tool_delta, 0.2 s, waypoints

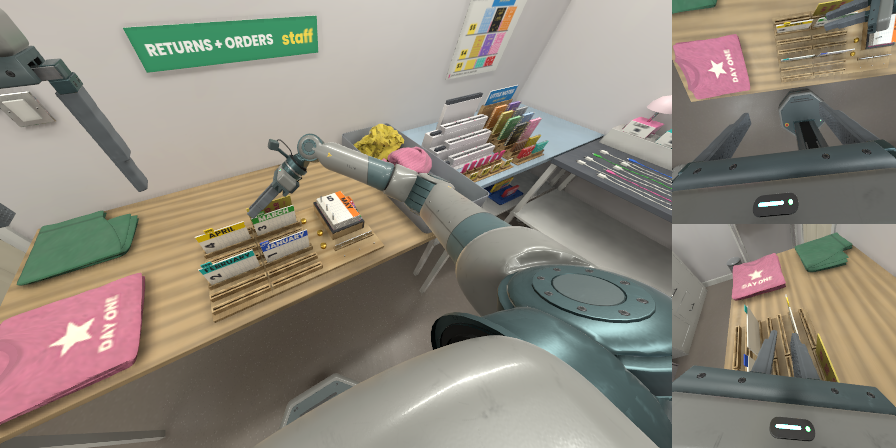R -251 487 484, -72 61 -34, -18 31 94, 26. L -325 184 209, 0 100 0, 89 0 46, 128. Base. Camera 1463, 0 75 66, 100 0 0

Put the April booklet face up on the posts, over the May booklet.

R517505526498486479500 L500500500 B500500500
